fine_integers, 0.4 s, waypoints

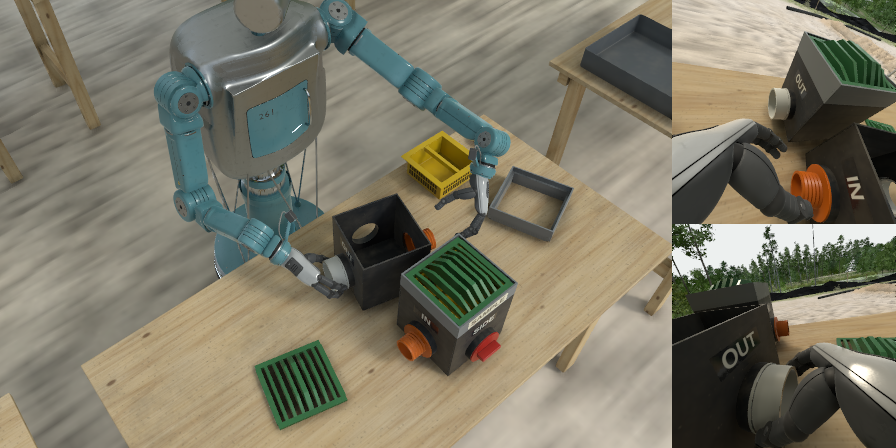R 567 -148 69, 21 74 -64, 96 -28 -1, 78, tips 13 0 124, 20 94 126, 4 94 125. L 661 154 132, -31 -78 -54, -87 0 50, 73, tips 15 -3 124, 21 -91 125, 4 -91 126. Base. Camera 1303 -686 1397, -50 38 -78, 63 78 -3
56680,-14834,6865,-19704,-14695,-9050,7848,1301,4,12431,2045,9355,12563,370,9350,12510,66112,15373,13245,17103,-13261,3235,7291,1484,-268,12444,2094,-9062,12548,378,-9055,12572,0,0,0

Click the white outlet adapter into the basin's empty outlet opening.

51982,-9714,6769,-21829,-12398,-10232,6414,1535,4792,11739,2060,6200,12362,418,7666,12328,66224,15556,13455,17159,-13157,3249,7221,1467,-256,12449,2088,-9080,12553,377,-9029,12570,-5,10,0
